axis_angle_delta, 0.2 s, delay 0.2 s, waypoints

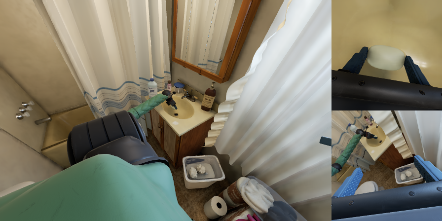R 613 -52 1211, 22 82 -53, 83 -44 -33, 110. L 671 796 742, 47 0 -88, 0 -100 0, 77. Camera 100 72 1495, 41 63 -66, 84 -54 0

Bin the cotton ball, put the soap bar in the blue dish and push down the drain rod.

right position: 0.0 -0.1 0.0; rotation: 0.72 -0.69 -0.10 0.1
left position: 0.1 2.3 4.4; rotation: 0.28 -0.12 0.95 0.9; gripper: 7.3
